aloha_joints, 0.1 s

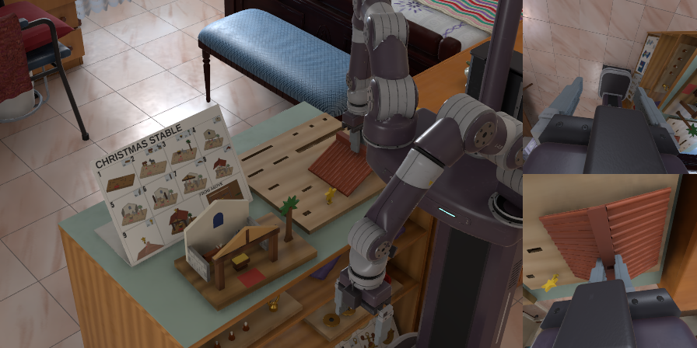R joints 125 45 32 98 -17 9 -17, -132 -442 98, 0 8 -100, -100 3 0, 20. L joints -6 42 0 94 0 44 6, 509 143 294, 0 0 -100, 0 -100 0, 94. Torso joints 829. Base. Camera 1380 829 1523, -52 -59 -62, -75 66 0
[-0.098, 0.728, -0.001, 1.641, 0.000, 0.774, 0.097, 1.00, 2.188, 0.784, 0.553, 1.719, -0.297, 0.162, -0.293, 0.21, 0.829, 0.000, 0.000, 0.000]

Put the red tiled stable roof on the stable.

[-0.097, 0.728, -0.001, 1.640, 0.001, 0.774, 0.096, 1.00, 2.189, 0.758, 0.541, 1.745, -0.281, 0.173, -0.310, 0.00, 0.829, 0.000, 0.000, 0.000]
